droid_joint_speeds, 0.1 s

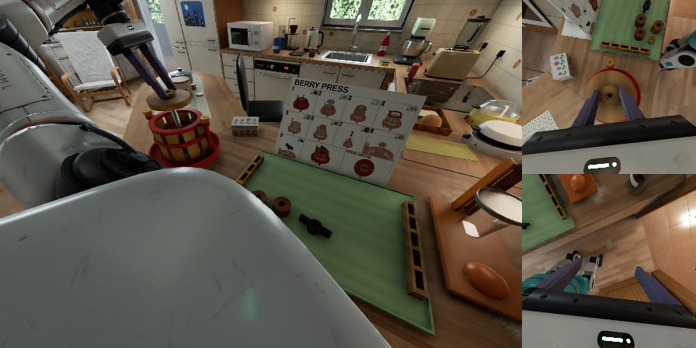R joints -12 130 47 106 137 -102 43, 330 -280 347, 0 0 -100, 0 -100 0, 128. L joints 49 120 -47 54 -53 106 -89, 176 704 273, 31 -25 -92, -63 -78 0, 47. Torso joints 398. Base. Head 58 44. Camera 114 70 471, 38 61 -69, 85 -53 0

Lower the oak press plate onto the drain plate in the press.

[0.00, 0.00, 0.00, 0.00, 0.00, 0.00, 0.00, 0.00, 0.23, -0.01, -0.34, 0.17, -0.01, -0.19, -0.02, 0.72, 0.000, 0.000, 0.000, 0.00, 0.00, 0.00]
